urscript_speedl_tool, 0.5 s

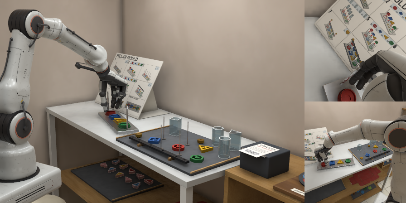R -198 495 1930, 0 100 0, 51 0 86, 52, tips 21 29 177, 34 102 179, 9 102 178, -14 58 85, -31 57 76. Base. Camera 1350, 0 24 97, 100 0 0

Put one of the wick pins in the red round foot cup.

speedl(in_tool([0.001, 0.000, -0.120, 0.00, 0.00, 0.00]), a=5)
rq_move(152)
set_thumb([0.000, 0.000, 0.000])
set_index([0.000, -0.002, -0.002])
set_middle([0.000, 0.000, 0.000])
set_ring([0.000, -0.002, 0.008])
set_little([0.002, -0.005, 0.011])
set_base([0.000, 0.000, 0.000])
